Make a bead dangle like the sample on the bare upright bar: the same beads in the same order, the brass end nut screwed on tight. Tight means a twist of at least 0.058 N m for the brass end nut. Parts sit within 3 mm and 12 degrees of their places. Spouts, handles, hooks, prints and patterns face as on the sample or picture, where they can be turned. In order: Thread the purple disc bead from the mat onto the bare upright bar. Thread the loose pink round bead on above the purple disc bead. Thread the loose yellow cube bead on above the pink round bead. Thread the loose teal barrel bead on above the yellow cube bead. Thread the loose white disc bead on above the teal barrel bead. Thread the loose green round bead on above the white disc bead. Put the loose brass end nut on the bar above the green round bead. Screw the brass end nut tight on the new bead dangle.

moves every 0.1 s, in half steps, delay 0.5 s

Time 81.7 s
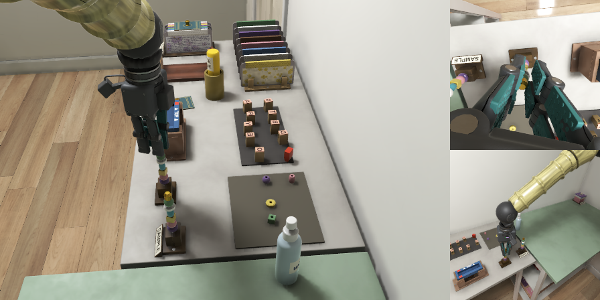C539 R460642429500600499540501591012e450518330

R511504500499608499500e451466553
R510504499497608500500
R509504497497608500500
R507504493499608499500
R506504492499608499500
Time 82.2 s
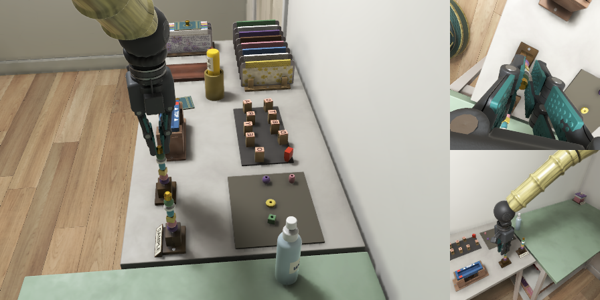C539 R462642431499600501599500514012e440507342

R504506490499608501500
R502506490499606501500e449486553
R500506489497606500500e447488555
R497506489497608500500
R494506489497608500500
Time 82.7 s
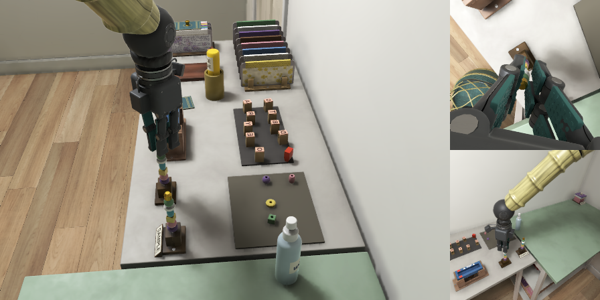C539 R465642431500600500572500430012e426498356

R492506489497608500500
R490506490497608500500
R489506491499608501500
R487506493497606503500e440512562
R487506496496600501500e444516560
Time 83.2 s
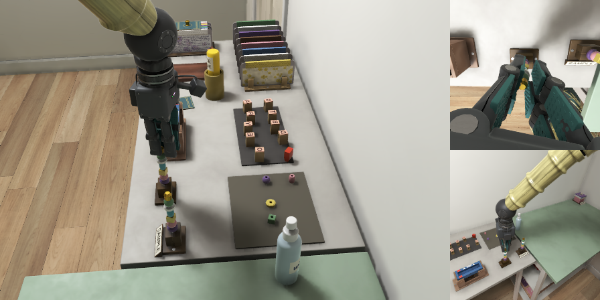C539 R466642428500600501469501405012e411494371

R487506498496582501500e453518552
R489506500499556501500e466516539
R493506499499526501500e484510521
hold
hold
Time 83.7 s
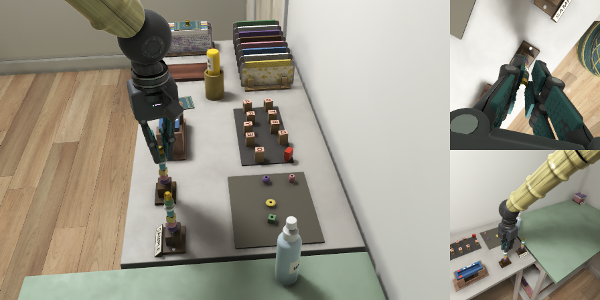C539 R464642426500600501406501467012e395494386

R497506500500500503512
hold
hold
R497504500499498501500
R499500499499496501500
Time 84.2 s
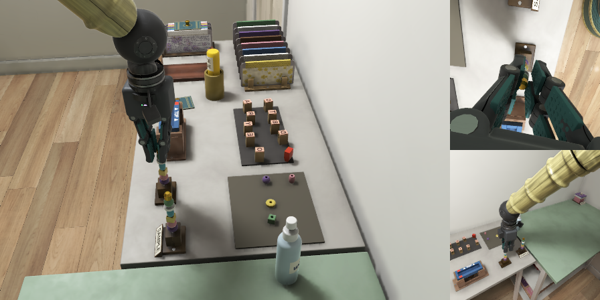C539 R463642425501600500401501511012e386496394

R501498499500478500500
R504496501500456500500
R507498501500428500500
R508500503501404501500
R510500504501394501500
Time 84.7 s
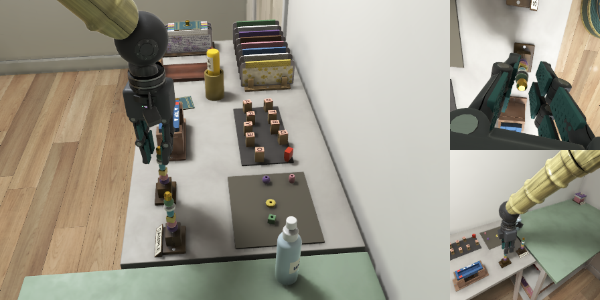C539 R462643425500600500401500511024e387497394

R510498504501394499500
R507498507501394499500
R503498511500392500500e564502437
R503498511501394501500e564506437
R504500510501394501500e559510443
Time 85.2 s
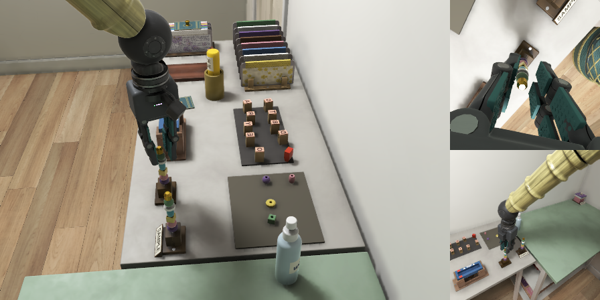C539 R464642426500600500408500460024e396495386

R498500510500392500500e557514444
R494500511501392499500e557516444
R494498511503394500500
R493500507501394501500
R491500506500394500500
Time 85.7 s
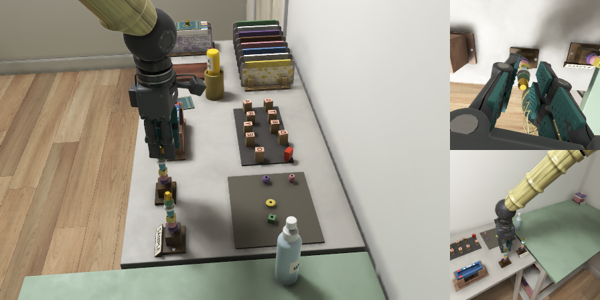C539 R466642428500600500485500401024e412494370

R489500506500394500500
R487498504500392500500e554534447
R489500500501392501500
R492500497501394501500
R489500497501394499500
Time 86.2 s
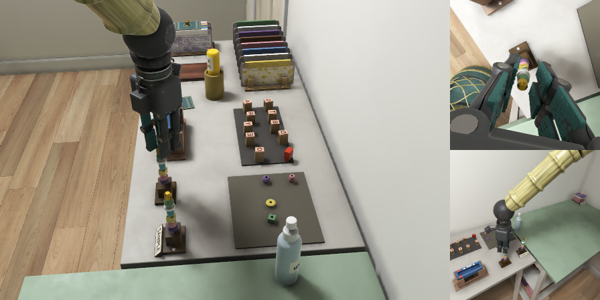C539 R464642431500600500583500444024e427499355

R487500496501392499500e544540451
R490498493500392500500e546546449
R496500490501394501500
R496502490501394501500
R496500490500392500500
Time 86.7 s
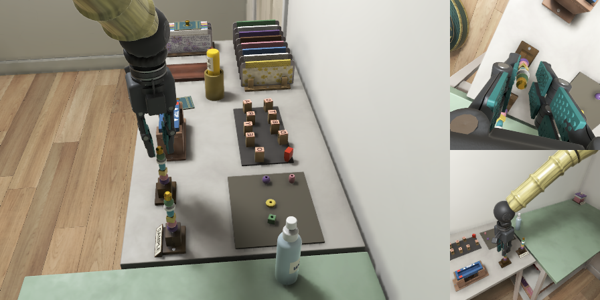C539 R462642431500600500592500540024e441508341

R497498489500392500500e531544461
R500500489500394500500e531546461
R506500489500394500500e526542466
R504500493500408500500e520534472
R503498497500430500476
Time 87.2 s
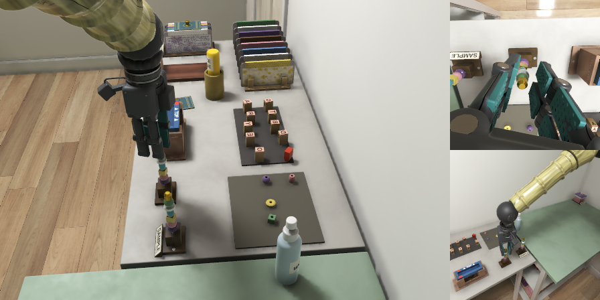C539 R460642429500600500525500597024e451519329

R501500499500458500500
hold
hold
R500500500500502500500
R497500500500520500500
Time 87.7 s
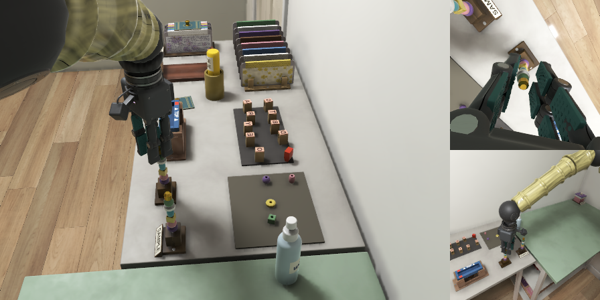C539 R461642426500600500430500571024e458530319

R494500503500546500500
R493502507500574500500e486476520
R493502510500594500500e481470530
R494502511499604501500e477464534
R498502513499608501500e474462537
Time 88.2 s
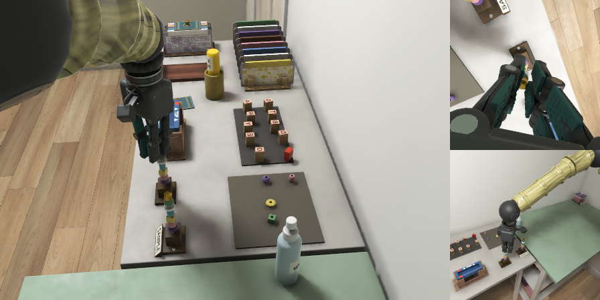C539 R461642426500600500421500562012e459531318

R498502513500608500500e473462538
R501504513500608500500e469460539
R504504510500606500500e466460542
R506504509500608500500e464460544
R508504509500608500500e461460546
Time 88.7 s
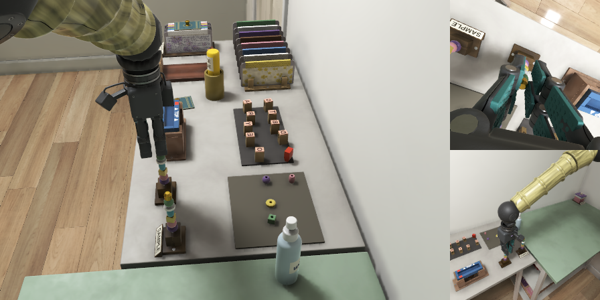C539 R460642428500600500481500598012e455524324

R508504506500608500500e459462549
R510504504499608499500e454464551
R510504502499608499500
R510504499499608499500
R509504497500608500500
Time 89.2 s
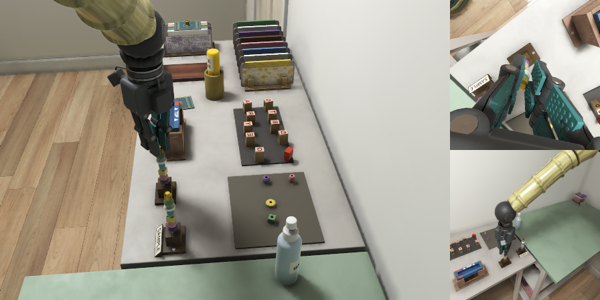C539 R461642431499600500580500560012e446513335

R509504494499608501500
R509504492497610500500e449476556
R506504492497610500500
R504504490499608499500
R502504490499610499500
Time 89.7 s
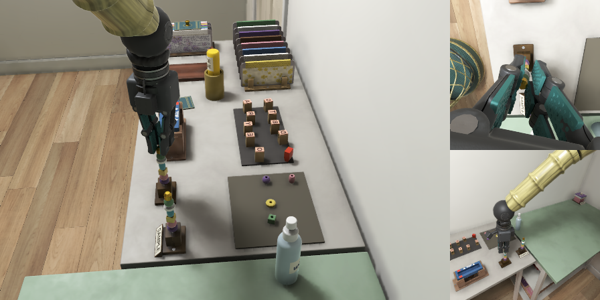C539 R464642431500600500594500465012e434503348

R500506489497610500500
R497506489497610500500e443492559
R494506489497610500500
R493506490497610500500
R492506491497610500500
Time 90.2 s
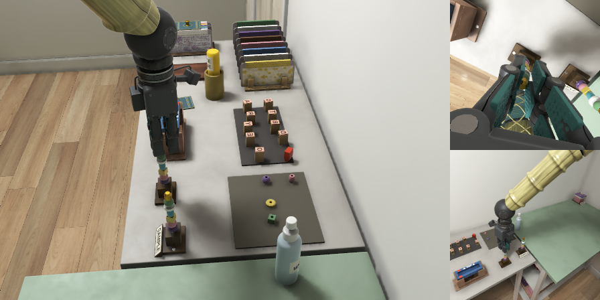C539 R466642429500600501520501402012e420496362

R489506494497610500500
R487506496499608499500
R489506497500592500500
R490506498499572501500e461514541
R494506500499544501500
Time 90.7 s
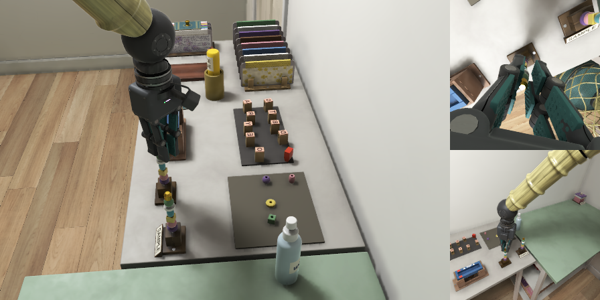C539 R465642426500600500427500432013e404494377

R497504500499518501500
hold
hold
R497504500500500500524
hold
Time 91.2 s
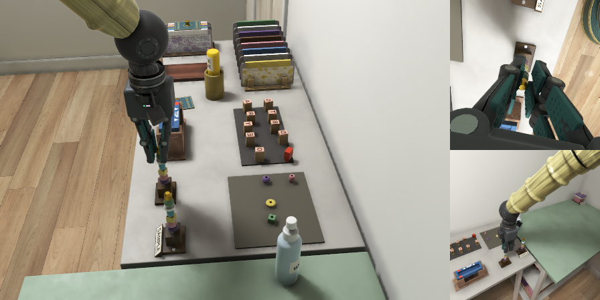C539 R463642425500600501400500506012e389496392

hold
hold
hold
hold
R500498500
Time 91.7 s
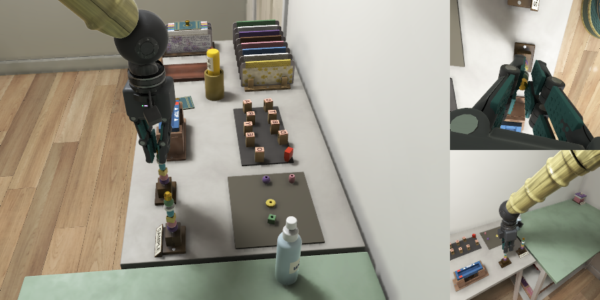C539 R462642425500600501400500510016e388496393

R500488500
R499472499
R499454499
R500440500
R500436500
R500444500
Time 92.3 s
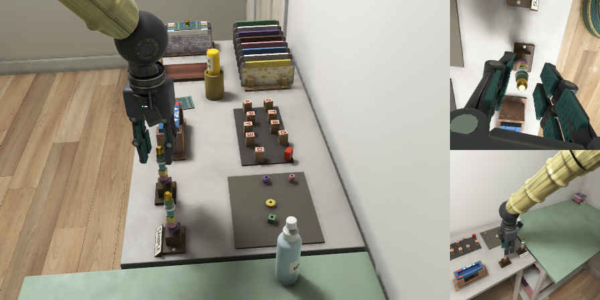C539 R462642425500600500400500510036e388497393

R499460501
R499476501
R500490500
R500498500
hold
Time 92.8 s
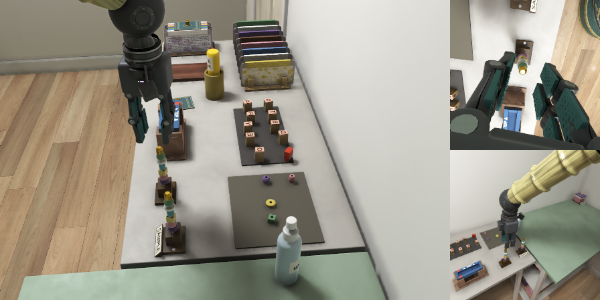C539 R462628425500600501400500510036e381491390

hold
hold
hold
hold
hold
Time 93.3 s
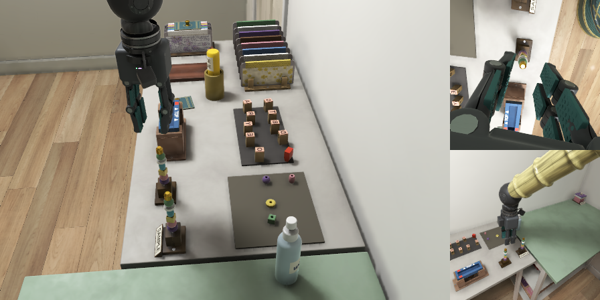C539 R462624425500600500400500510036e379489388

hold
hold
hold
hold
hold
